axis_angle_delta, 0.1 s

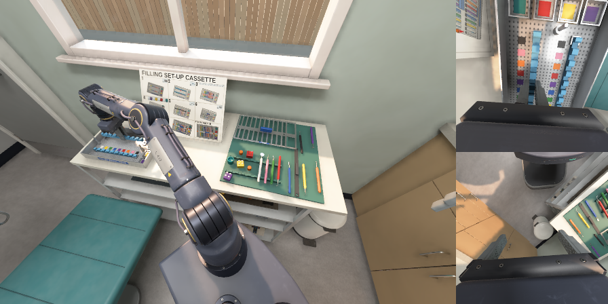R 412 -166 310, 0 0 -100, 0 100 0, 110. L -37 809 45, 0 -1 -100, -76 -65 0, 11. Base. Head 52 52. Camera 18 61 621, 39 48 -79, 78 -62 0

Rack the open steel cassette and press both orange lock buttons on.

right position: 0.0 0.0 0.0
left position: 0.0 0.0 -0.9; rotation: 0.82 0.57 0.10 0.2; gripper: 0.7
base: 0.0 0.0 0.0
